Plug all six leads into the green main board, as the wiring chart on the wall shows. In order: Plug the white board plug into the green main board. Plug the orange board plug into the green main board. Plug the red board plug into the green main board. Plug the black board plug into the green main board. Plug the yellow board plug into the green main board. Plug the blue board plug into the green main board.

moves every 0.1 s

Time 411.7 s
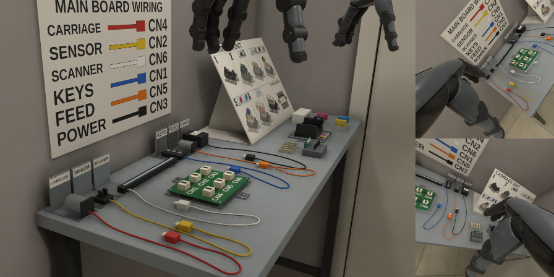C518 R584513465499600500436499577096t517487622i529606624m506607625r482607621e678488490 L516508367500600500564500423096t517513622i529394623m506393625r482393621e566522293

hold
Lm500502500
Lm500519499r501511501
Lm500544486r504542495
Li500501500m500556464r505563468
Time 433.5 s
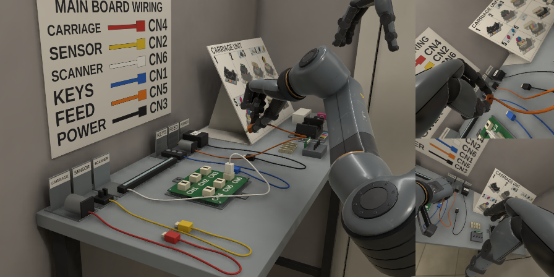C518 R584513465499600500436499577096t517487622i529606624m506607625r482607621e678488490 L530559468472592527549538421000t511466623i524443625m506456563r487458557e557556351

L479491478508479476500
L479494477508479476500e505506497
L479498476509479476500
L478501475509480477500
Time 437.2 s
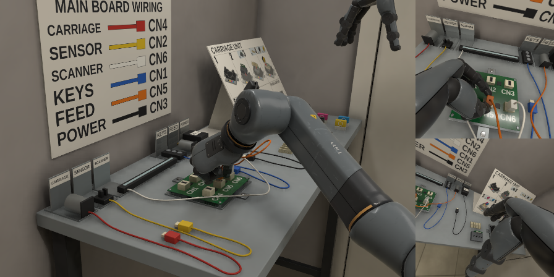C518 R585513465499600501436499577096t517487622i529606624m506607625r482607621e678488490 L510580446523576561597475494001t509469623i524447623m506455563r486457556e574571348

L499501501499500499500
hold
hold
hold
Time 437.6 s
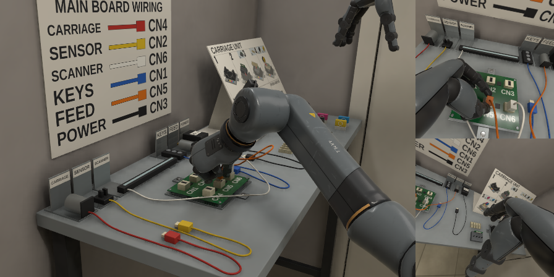C518 R584513465499600500436499577096t517487622i529606624m506607625r482607621e678488490 L510579446524576561596474494001t509469623i524446624m506455563r486457556e574571348

hold
hold
L500500501499500499500
L500497500
hold
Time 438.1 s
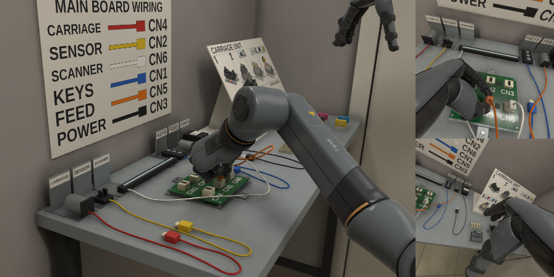C518 R584513465499600500436499577096t517487622i529606624m506607625r482607621e678488490 L510579446525576560596473494001t509468623i524446624m506455563r486457556e573571348

L500498500
hold
hold
hold
L500499499
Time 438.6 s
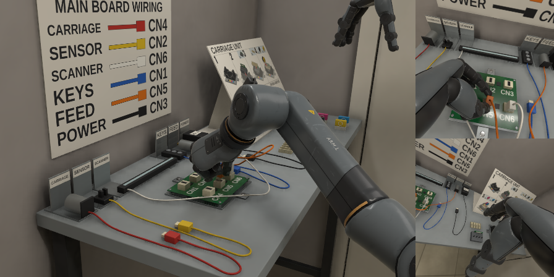C518 R584513465499600500436499577096t517487622i529606624m506607625r482607621e678488490 L510579446525576560596473494001t509468623i524446624m506455563r486457556e573570348

L499494497
L498490496
L497488493
L495490491
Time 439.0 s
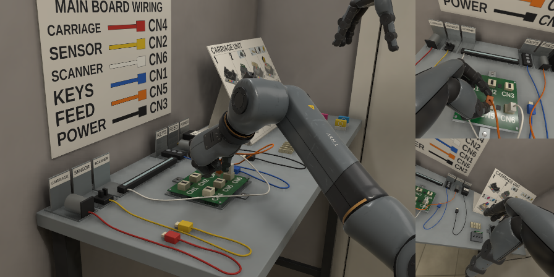C518 R584513465499600500436499577096t517487622i529606624m506607625r482607621e678488490 L509575444525576560596474494001t509468623i524446624m506455563r486457556e572570348

L495497491
L497503493
L498504496
hold
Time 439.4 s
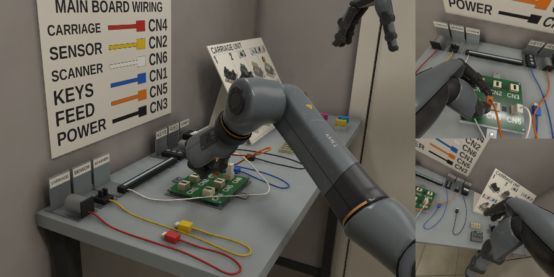C518 R584513465499600500436499577096t517487622i529606624m506607625r482607621e678488490 L508575441525576560596473494001t509468623i524446624m506455563r486457556e572570346

hold
hold
L501500500500499500500
L501500502499497499500
L502501504498495497500
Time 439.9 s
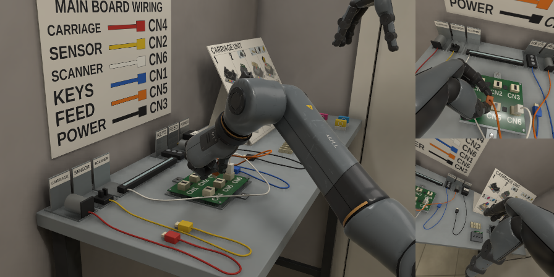C518 R584513465499600500436499577096t517487622i529606624m506607625r482607621e678488490 L508575441524576560596473495001t509468623i524446624m506455563r486457556e572570347

L503501506498494496500
L503502505498495496500
L503502505498496497500
L503502504498496498500
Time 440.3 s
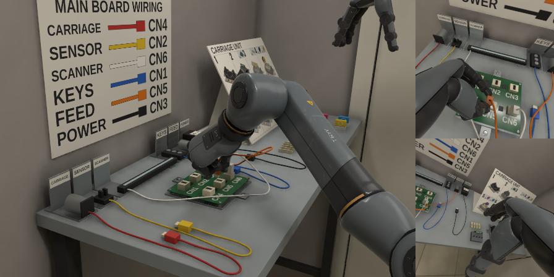C518 R584513465499600500436499577096t517487622i529606624m506607625r482607621e678488490 L509576444524577559595468504001t509468623i524446624m506455563r486457556e572570351

L503503504498496498500
L502503504
L502504504
L501505503
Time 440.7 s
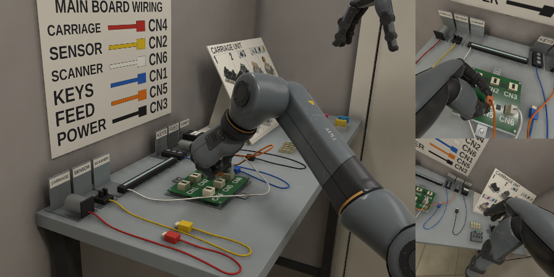C518 R584513465499600500436499577096t517487622i529606624m506607625r482607621e678488490 L510578446523578559594466508001t509468623i524446624m506455563r486457556e572570353

L500505502
L499505501
L500506501
L501507500
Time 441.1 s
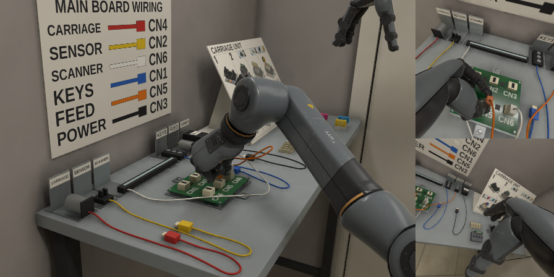C518 R584513465499600500436499577096t517487622i529606624m506607625r482607621e678488490 L510579446523578559594466508001t509468623i524446624m506455563r486457556e573570353

L500509500
L500511501
L500513501
L500515501
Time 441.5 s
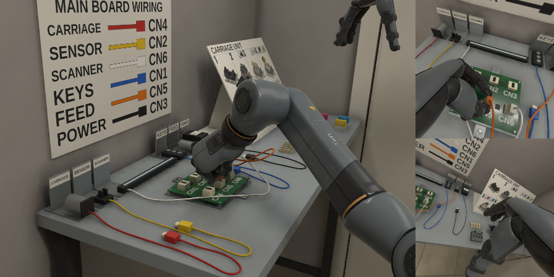C518 R584513465499600501436499577096t517487622i529606624m506607625r482607621e678488490 L510580446522577560594467508001t508469623i524447623m506455563r486457556e573570352

L500517501
L498502501500500500500
L499501501499500499500
L499503502
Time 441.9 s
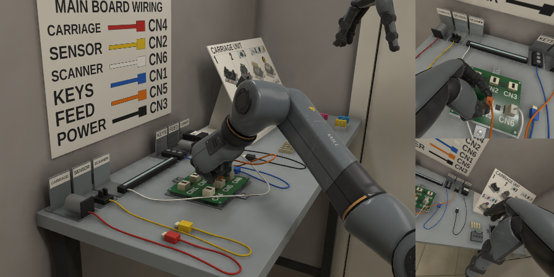C518 R584513465499600500436499577096t517487622i529606624m506607625r482607621e678488490 L510580446522577560594467508001t508469623i524448623m506455563r486457556e573570352

hold
hold
hold
L500501500499500499500
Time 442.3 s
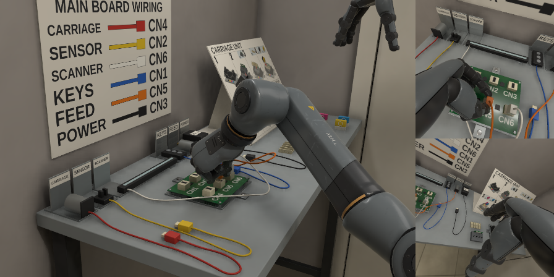C518 R584513465499600501436499577096t517487622i529606624m506607625r482607621e678488490 L510580446522577560594467508001t507469623i524448623m506455563r486457556e573570353

L500498500
hold
hold
hold
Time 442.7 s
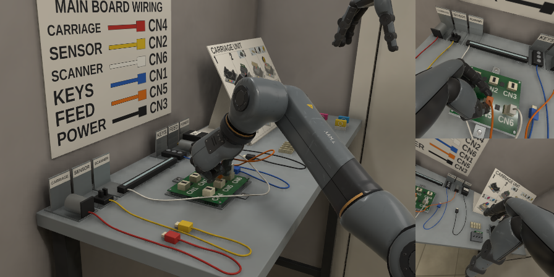C518 R584513465499600500436499577096t517487622i529606624m506607625r482607621e678488490 L510579446523577559594466508001t508469623i524447623m506455563r486457556e573570353

L501499500
hold
hold
L499499500497503496500
L498499500495505492500
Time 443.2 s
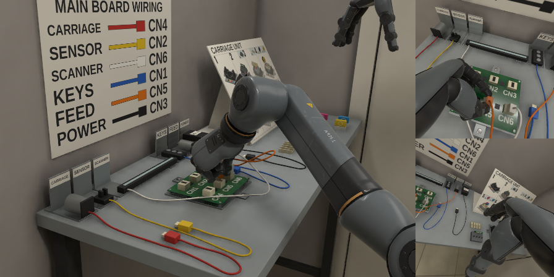C518 R584513465499600500436499577096t517487622i529606624m506607625r482607621e678488490 L510579446526578557593464507001t508468623i524447623m506455563r486457556e572569354

L497499501494506491500
L498500501494506492500
L499500501496504495500
hold
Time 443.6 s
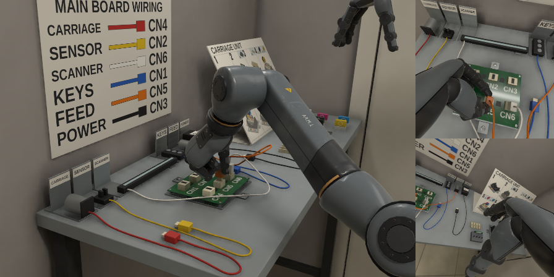C518 R584513465499600500436499577096t517487622i529606624m506607625r482607621e678488490 L510579447538578549589455503001t508468623i524447623m506455563r486457556e567565358

hold
L500499499
hold
hold
hold
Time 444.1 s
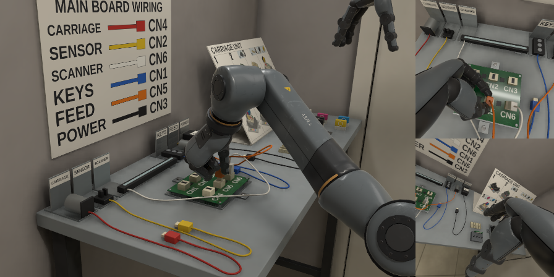C518 R584513465499600500436499577096t517487622i529606624m506607625r482607621e678488490 L510579446539579548589454503001t508468623i524447624m506455563r486457556e567565358

L500500500t511473491
L499501501500499500500
L499502501
L500502501501499499500
L500504500
